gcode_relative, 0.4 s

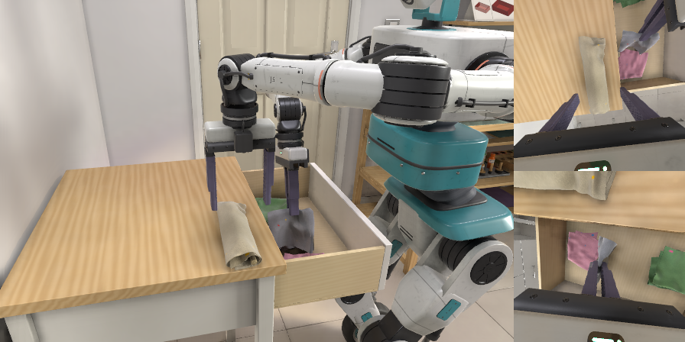R 358 -30 775, 0 27 -96, 0 -96 -27, 9. L 520 109 896, 0 0 -100, -100 -1 0, 99. Base. Camera 636 778 1270, -20 -89 -41, -98 22 0

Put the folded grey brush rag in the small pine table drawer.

T1 G91 G1 X0.7 Y-22.0 Z-17.1 A1.2 B-0.1 C0.0 S7.4
